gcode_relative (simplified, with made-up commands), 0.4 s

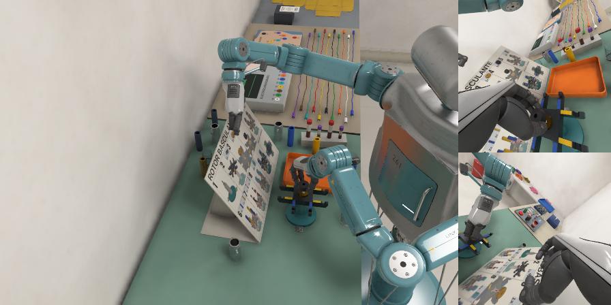R 546 -273 301, -1 0 -100, 45 89 0, 24, tips 16 19 106, 17 74 108, 6 44 74. L 396 -122 145, 0 0 -100, -22 97 0, 24, tips 15 -28 124, 24 -66 125, 7 -67 125. Base. Camera 825 559 1020, -21 -70 -68, -94 33 -6

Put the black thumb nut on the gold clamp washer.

T2 G91 G1 X0.5 Y1.2 Z-1.9 A0.0 B0.0 C0.0 S8.9
